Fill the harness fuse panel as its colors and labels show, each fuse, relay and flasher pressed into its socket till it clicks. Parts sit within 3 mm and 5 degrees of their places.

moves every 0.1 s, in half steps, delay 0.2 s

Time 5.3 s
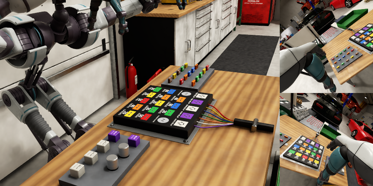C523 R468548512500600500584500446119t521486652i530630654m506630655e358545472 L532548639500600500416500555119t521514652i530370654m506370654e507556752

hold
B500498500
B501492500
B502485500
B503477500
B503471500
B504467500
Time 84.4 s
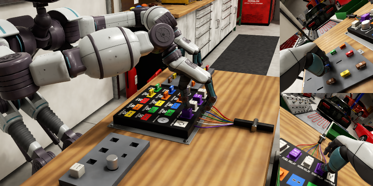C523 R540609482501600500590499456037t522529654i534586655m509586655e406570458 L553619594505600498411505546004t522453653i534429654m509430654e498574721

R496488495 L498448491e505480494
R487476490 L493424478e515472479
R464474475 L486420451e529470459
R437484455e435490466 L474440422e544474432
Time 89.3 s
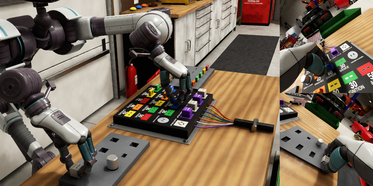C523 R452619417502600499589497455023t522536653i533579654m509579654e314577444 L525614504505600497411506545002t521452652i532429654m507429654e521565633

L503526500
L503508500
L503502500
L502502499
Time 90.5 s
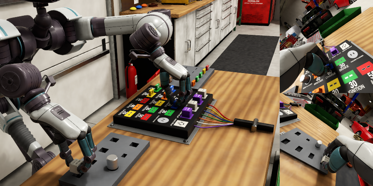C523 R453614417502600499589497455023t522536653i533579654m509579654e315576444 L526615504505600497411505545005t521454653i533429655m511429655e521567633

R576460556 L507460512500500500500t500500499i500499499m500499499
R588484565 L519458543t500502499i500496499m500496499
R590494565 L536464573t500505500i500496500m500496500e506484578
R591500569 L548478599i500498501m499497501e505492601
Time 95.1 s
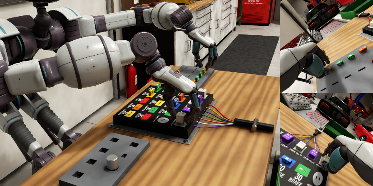C523 R527613472502600499590498457027t521533652i534581655m509581655e391573450 L571613600505600497411506546015t521460653i534425654m509424655e499572720

R512470496t500499500i500502500m500502500
R524482489
R533494483 L500502500
R528510484 L500514500
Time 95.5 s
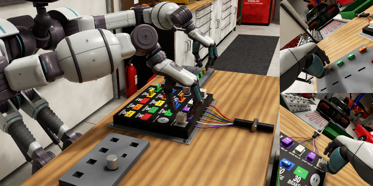C523 R528607472502600499590498457037t521529653i534587655m509587655e393570451 L571613600505600497411506546015t521460653i534425654m509424655e499572720

R517520493 L500524500
R508534497 L500528500
R502544499 L500522500t500498500i500501500m500503499
R499552498 L502516499501500502500t500495500i500505500m500506499
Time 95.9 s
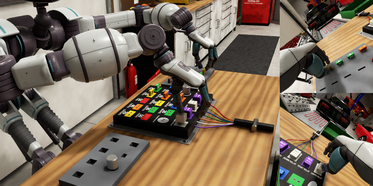C523 R533608469502600499590498457036t521530653i534586655m509586655e397570453 L571615600505600497411506546015t521460653i534425654m509424655e499573721

R500552497t501499501 Lm500506500
R504534495e492504496 L506510495t500495500i500505500m500505500
R504508495t503498502 Lt501500500i500501500m499500500
R504506495 Lt501494498i499502499m500502498
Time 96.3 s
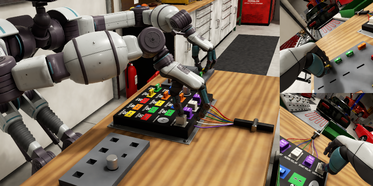C523 R533610470502600500590498457035t519531652i534586655m509586655e397572453 L571618601505600497411505546008t521456653i534428655m509428654e499574720

R502506499 Lt501488496i499505498m499505497
Lt502483494i498507497m500507497
Rt502501501 Lt501485495
Rt503500501 Li499508497
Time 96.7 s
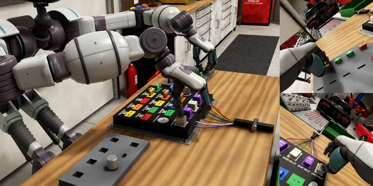C523 R534609469501600500590499457038t520528654i534586655m509586655e397570453 L571619600504600498411505546005t521455653i533429655m509429654e499574720

R502504499t501503500i500499500m500499500 L502492499m499507497
R500498500i500498500m500498500 L502474499
R495488496t501504499i500499500m500499500 L494450489e504480495
R486476488t500502499i500498500m500498500 L484428475
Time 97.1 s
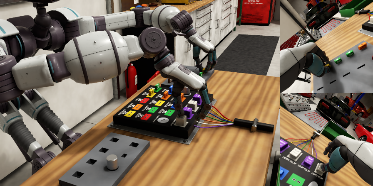C523 R533609469502600499590498457037t521529654i534586655m509586655e397570453 L571618600504600498411505546004t521454653i534430654m509429654e499574720

R464474472 L467426452
R437486452 L452446428500500500500
R416496433 L441472410e536484444
R407500425501502502500 L437488402e536482438
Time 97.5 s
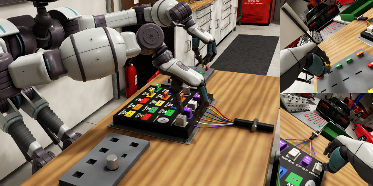C523 R531606467502600499590498457031t521533653i534584655m509584655e394568452 L568606596504600497411505546004t521454653i534430654m509430654e501570717

R404502424 L436498403e538486430
R405496426 L437498405e537486425
R404502427 L435502406e536490421
R404500424 L436500403e534486415
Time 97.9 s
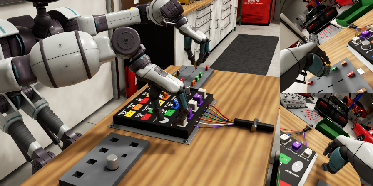C523 R513605453502600499590498457031t521533653i534584655m509584655e375570445 L556602577504600497411505546004t521454653i534430654m509430654e508567704

R404502424500502500500 L436502403e532486409
R406500423 L436500403e530488406
R409506428 L437500405e526486404
R417512435 L437500405e522488399
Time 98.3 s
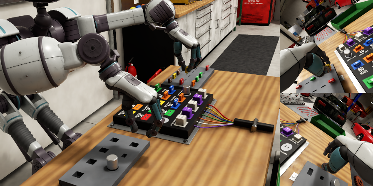C523 R493605438502600499590497456031t521533653i534584655m509584655e355571441 L543602558504600497411505546004t521454653i534430654m509430654e515564688

R436518450 L439498404e517484395
R461526471 L437502405e513486393
R483526487501500502500 L439502404e508484390
R498520497 L439506404
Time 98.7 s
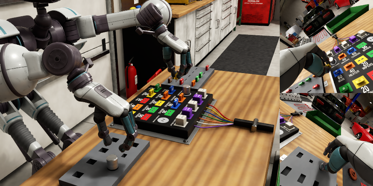C523 R477607424502600499590497456031t521533653i534584655m509584655e338573441 L530602538504600497411505546004t521454653i534430654m509430654e520562667

R502508499 L441508410499500498500
L447516422e497502408
L460522443e496502434
L479526468500500500500
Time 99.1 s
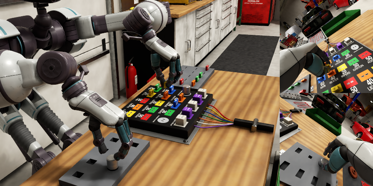C523 R475611423502600499590498456031t521533653i534584655m509584655e336574441 L517603519504600498411505546004t521454653i534430654m509430654e521560646

L492524489
L500518500
hold
L500502500
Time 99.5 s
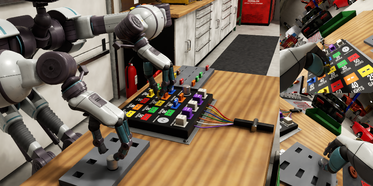C523 R474611423502600499590498456031t521533653i534584655m509584655e336574441 L511608511505600498411505546004t521454653i534430654m509430654e520561636

hold
hold
hold
hold
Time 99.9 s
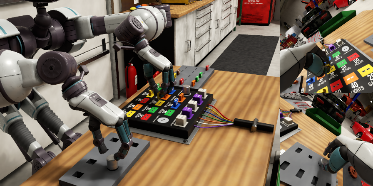C523 R474611423502600499590498456031t521533653i534584655m509584655e336574441 L511609511505600497411505546004t521454653i534430654m509430654e521562636

R500514500 L500508500500496500500
R499526498500502500500 L499516498500494500500
R499532498 L499520498
R499526498t500501500i500498500m500498500 L500516497500498500500
R500516500t500504500i500495500m500495500 L500512500
